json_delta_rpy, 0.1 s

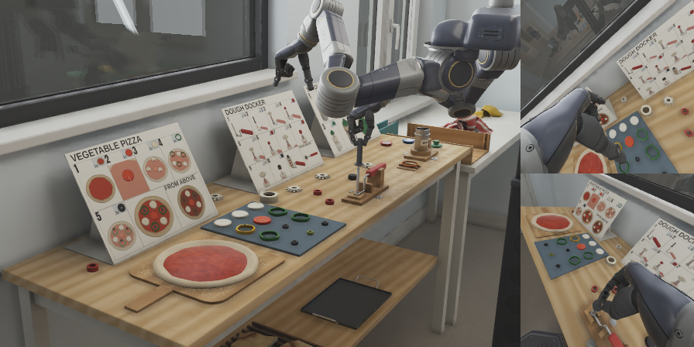R 414 4 192, -19 29 -94, 84 55 0, 3, tips 15 34 124, 16 60 125, 7 44 63, -10 42 56, -22 42 51. L 519 236 394, 0 0 -100, -100 0 0, 71, tips 15 12 123, 15 -104 124, 6 -44 75, -10 -40 66, -22 -39 60. Base. Camera -451 1774 713, 55 -78 -31, -82 -57 0

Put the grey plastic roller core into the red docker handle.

{"right": {"position": {"x": 0.3, "y": -0.1, "z": -3.6}, "grip": 0.00}}
